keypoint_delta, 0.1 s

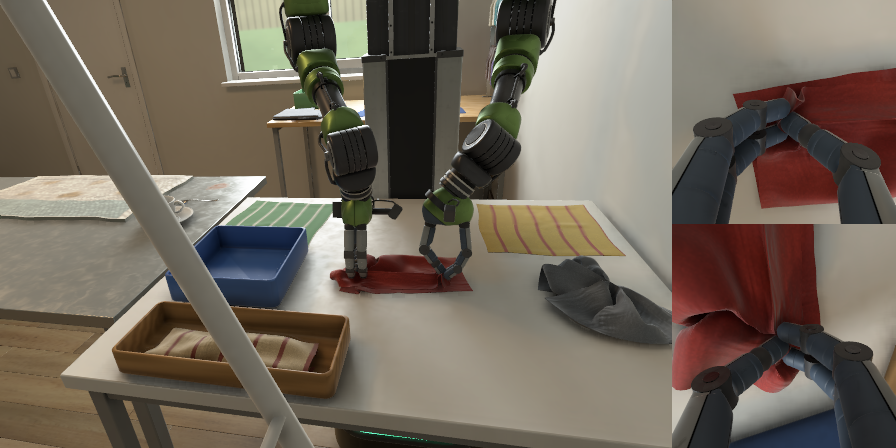R 10 423 698, -5 95 -31, -13 -31 -94, 0, tips 0 -5 145, 12 3 146, -12 5 146. L 175 423 677, -6 95 -31, -96 3 29, 0, tips 0 6 144, 12 -4 146, -12 -3 146. Base. Camera 451, -3 42 91, 100 7 0

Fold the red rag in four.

R498500492504505527503507517t500525485i500481490m500482490 L499502491506506523506506522t500478487i500517491m500517491 B500500500
